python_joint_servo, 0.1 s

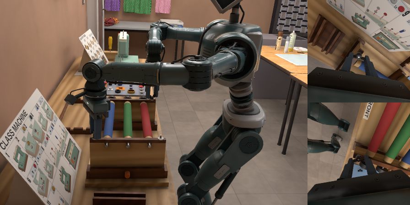R joints 92 0 -94 96 -88 85 -37, 349 94 185, -1 1 -100, 73 68 0, 33. L joints 95 67 -99 74 -87 86 42, 491 487 184, 1 0 -100, 56 -83 1, 33. Torso joints 387. Base. Camera 239 1362 651, 7 -93 -37, -99 -10 5
right.servo_j([1.611, -0.003, -1.638, 1.669, -1.532, 1.490, -0.653])
right.gripper.move(0.033)
left.servo_j([1.652, 1.167, -1.722, 1.300, -1.518, 1.497, 0.728])
left.gripper.move(0.033)
torso.move(0.387)
base.move(0.000, 0.000, 0.000)

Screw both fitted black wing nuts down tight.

right.servo_j([1.617, -0.003, -1.645, 1.673, -1.533, 1.481, -0.108])
right.gripper.move(0.028)
left.servo_j([1.683, 1.172, -1.765, 1.298, -1.494, 1.480, 0.177])
left.gripper.move(0.028)
